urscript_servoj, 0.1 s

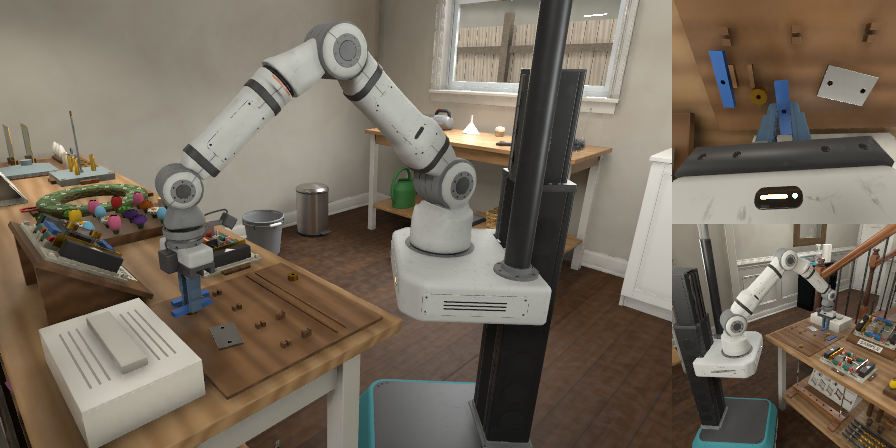R joints -31 41 91 0 47 -17, 566 310 40, 1 0 -100, -75 66 0, 15. Torso joints 406. Base. Camera 257 1040 459, 5 -94 -33, -100 -6 0
servoj([-0.5489, 0.7190, 1.5882, -0.0003, 0.8278, -0.3022])
rq_move(220)
set_torso([0.406])
set_base([0.000, 0.000, 0.0000])

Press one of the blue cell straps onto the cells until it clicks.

servoj([-0.4648, 0.6773, 1.6018, 0.0019, 0.8569, -0.6145])
rq_move(255)
set_base([0.000, 0.000, -0.0001])
